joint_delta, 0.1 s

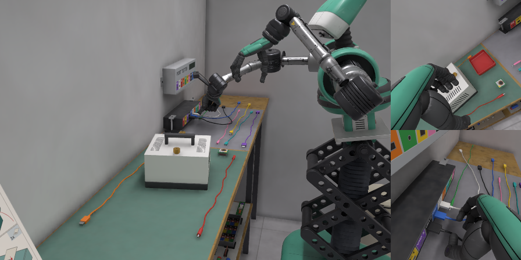R joints 99 10 -101 70 -126 102 -18, 641 -88 59, 46 -1 -89, -5 -100 -1, 13, tips 17 27 107, 17 67 108, 6 43 74, -10 40 66, -22 39 60. L joints -30 84 85 131 94 -96 36, 373 332 307, 0 0 -100, -100 0 0, 61, tips 15 -9 125, 21 -85 126, 4 -85 125, -12 -86 122, -27 -87 110. Torso joints 192. Base. Camera 218 1621 538, 24 -92 -30, -97 -26 1

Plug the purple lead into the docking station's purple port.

R516540501617500516514499t500500500i500500500m500500500r500500500l500500500 L500500500500500500500501t500500500i500501500m500500500r500500500l500500500 B500500500
